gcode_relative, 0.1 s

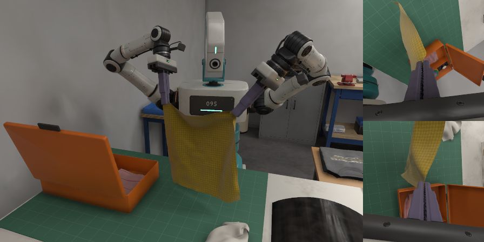R 382 -158 355, 39 14 -91, 87 -38 32, 2. L 503 106 365, 4 -61 -79, 83 -42 36, 2. Base. Camera 1318 81 629, -92 -18 -34, -18 98 -1

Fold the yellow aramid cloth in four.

T1 G91 G1 X0.7 Y-1.4 Z2.6 A-1.2 B-0.1 C-0.5 S0.0
T2 G91 G1 X1.1 Y-0.2 Z-1.7 A-0.8 B1.1 C0.4 S5.6
